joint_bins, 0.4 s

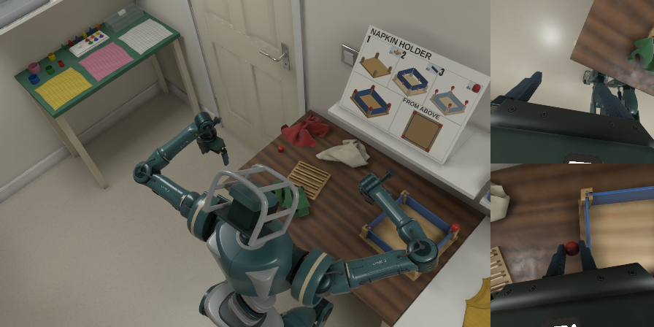R joints 105 49 -103 111 -104 76 70, 511 -214 879, 40 -5 -91, -11 -99 1, 26. L joints 121 91 -95 118 -78 113 -150, 310 420 959, 0 0 -100, 0 -100 0, 110. Torso joints 266. Base. Camera -430 -529 2369, 43 45 -78, 59 -80 -14

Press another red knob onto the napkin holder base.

122 123 129 83 131 125 109 0 128 128 128 128 128 128 128 255 128 128 128 128
